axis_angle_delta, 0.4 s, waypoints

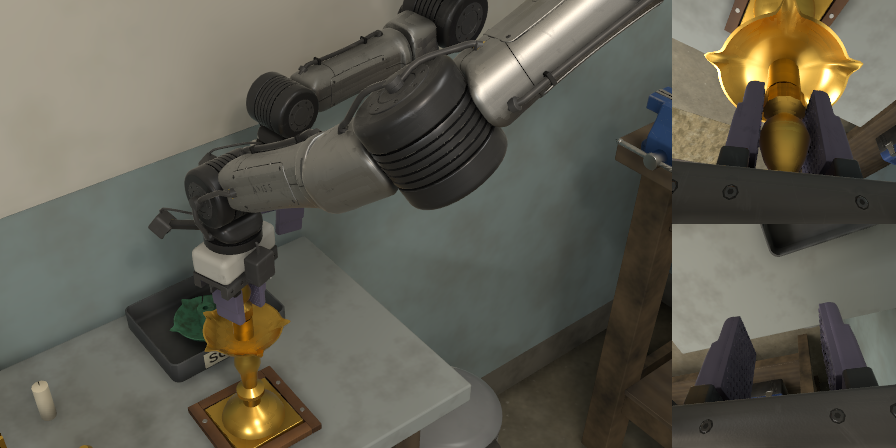R 269 -233 1008, 9 -1 -100, -10 -99 0, 48. L 419 -89 1024, 0 0 -100, -94 -33 0, 29. Base. Camera 793 653 1769, -46 -65 -61, -81 59 -2

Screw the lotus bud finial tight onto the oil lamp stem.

right position: 0.0 0.0 0.0
left position: 0.0 0.0 0.0; rotation: 0.00 0.00 -1.00 3.0; gripper: 4.0
base: 0.0 0.0 0.0
